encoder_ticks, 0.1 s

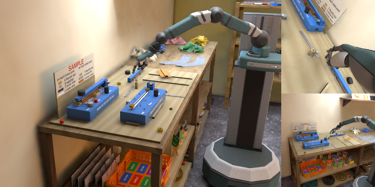R joints 65 57 62 24 0, 385 -674 101, 0 0 -100, 42 -91 0, 0, tips 33 78 95, 29 110 121, 5 40 64. Torso joints 642. Base. Camera 2175 -101 701, -88 -29 -37, -32 95 1
2792,2699,2749,2320,2048,0,33,78,95,29,110,121,5,40,64,642,0,0,2048

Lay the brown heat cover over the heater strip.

2792,2699,2750,2319,2048,15,26,33,123,20,108,123,6,41,68,642,0,0,2048
